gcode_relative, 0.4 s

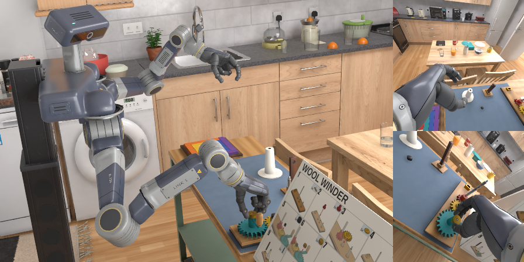R 469 -431 88, -1 0 -100, 100 8 -1, 18, tips 14 30 124, 24 63 125, 6 63 125, -9 40 61, -21 40 55. L 590 38 359, 9 -65 -76, -99 -14 0, 50, tips 15 -15 124, 24 -79 125, 6 -80 125, -10 -40 66, -22 -39 59. Base. Camera 25 -1522 782, 25 90 -35, 95 -29 -7

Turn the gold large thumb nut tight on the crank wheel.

T1 G91 G1 X0.0 Y-0.3 Z0.2 A-0.1 B0.0 C-26.9 S3.6
T1 M100 (index) 0.2 1.0 0.0
T1 M100 (ring) -0.1 0.0 -3.0
T1 M100 (little) -0.5 -0.2 -2.6
T2 G91 G1 X0.3 Y0.2 Z-0.1 A0.0 B0.0 C0.0 S49.7
